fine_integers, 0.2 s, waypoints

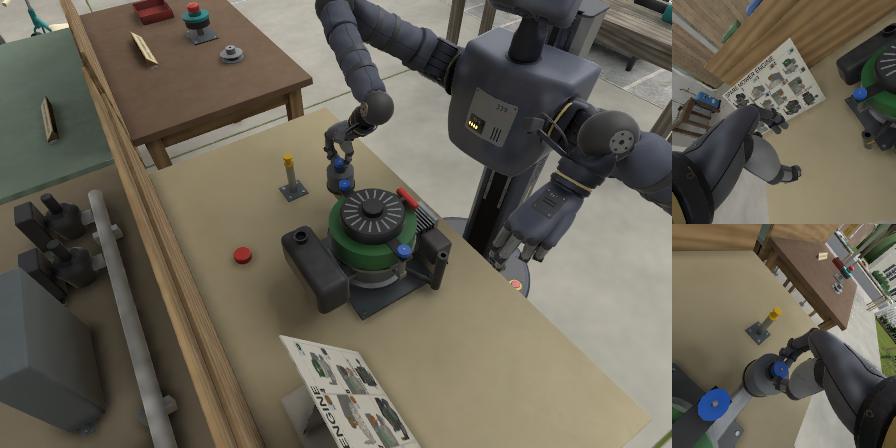R 448 -198 941, 0 0 -100, 15 -99 0, 19, tips 14 30 124, 24 64 126, 6 63 125, -10 43 56, -22 42 51. L 460 300 1072, 0 0 -100, -100 1 0, 63, tips 15 -8 124, 24 -85 125, 6 -85 125, -10 -40 66, -21 -39 60. Base. Camera 932 451 1639, -37 -53 -76, -78 62 -4
44783,-19768,94121,-31284,-2369,-80,1867,1356,2959,12416,2368,6375,12583,606,6277,12518,-1008,4334,5572,-2185,4172,5129,45997,29964,107208,22059,-22314,-29,6259,1486,-773,12428,2407,-8536,12544,626,-8527,12549,-961,-3986,6561,-2146,-3908,5956,0,0,0

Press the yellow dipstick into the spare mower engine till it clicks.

44888,-19702,94116,-31388,1172,-42,378,1657,4059,12166,2268,5726,12383,606,5827,12318,-1040,4281,5582,-2143,4171,5135,46045,29950,107224,22051,-22311,-30,6261,1493,-773,12427,2404,-8553,12544,621,-8600,12549,-964,-3996,6554,-2135,-3903,5935,8,1,1
